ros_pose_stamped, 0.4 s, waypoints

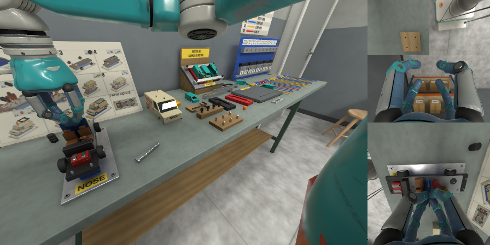R 487 -20 111, 4 1 -100, 61 -79 2, 1, tips 0 -5 123, 8 0 123, 0 8 122, -6 0 123. L 353 279 239, 0 0 -100, -78 -62 0, 44, tips 0 29 123, 29 0 123, 0 -28 123, -29 0 123. Base. Head -41 32. Camera 144 -58 251, 64 -55 -53, -65 -76 0
right_pose: {position: {x: 0.4873, y: -0.0197, z: 0.1106}, orientation: {x: 0.946, y: 0.323, z: 0.018, w: 0.002}}
right_gripper: {position: 0.0005}
right_thumb: {thumb_x: 0.0000, thumb_y: -0.0055, thumb_z: 0.1227}
right_index: {index_x: 0.0078, index_y: 0.0000, index_z: 0.1228}
right_middle: {middle_x: 0.0000, middle_y: 0.0085, middle_z: 0.1221}
right_ring: {ring_x: -0.0062, ring_y: 0.0000, ring_z: 0.1228}
left_pose: {position: {x: 0.3532, y: 0.2789, z: 0.2395}, orientation: {x: -0.901, y: 0.433, z: -0.001, w: 0.002}}
left_gripper: {position: 0.0438}
left_thumb: {thumb_x: 0.0000, thumb_y: 0.0288, thumb_z: 0.1231}
left_index: {index_x: 0.0288, index_y: 0.0000, index_z: 0.1230}
left_middle: {middle_x: 0.0000, middle_y: -0.0284, middle_z: 0.1230}
left_ring: {ring_x: -0.0287, ring_y: 0.0000, ring_z: 0.1232}
base: {forward: 0.0000, left: 0.0000, turn_left: 0.000}
head: {pan: -0.707, tilt: 0.557}

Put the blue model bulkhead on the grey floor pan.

right_pose: {position: {x: 0.4869, y: -0.0189, z: 0.1018}, orientation: {x: 0.946, y: 0.323, z: 0.015, w: 0.004}}
right_gripper: {position: 0.0000}
right_thumb: {thumb_x: 0.0000, thumb_y: 0.0254, thumb_z: 0.0947}
right_index: {index_x: -0.0322, index_y: -0.0020, index_z: 0.0798}
right_middle: {middle_x: 0.0000, middle_y: -0.0297, middle_z: 0.0815}
right_ring: {ring_x: 0.0328, ring_y: -0.0010, ring_z: 0.0768}
left_pose: {position: {x: 0.3533, y: 0.2790, z: 0.2393}, orientation: {x: -0.901, y: 0.433, z: -0.001, w: 0.002}}
left_gripper: {position: 0.0447}
left_thumb: {thumb_x: 0.0000, thumb_y: 0.0289, thumb_z: 0.1231}
left_index: {index_x: 0.0292, index_y: 0.0000, index_z: 0.1234}
left_middle: {middle_x: 0.0000, middle_y: -0.0294, middle_z: 0.1235}
left_ring: {ring_x: -0.0292, ring_y: 0.0000, ring_z: 0.1234}
base: {forward: 0.0001, left: 0.0000, turn_left: 0.000}
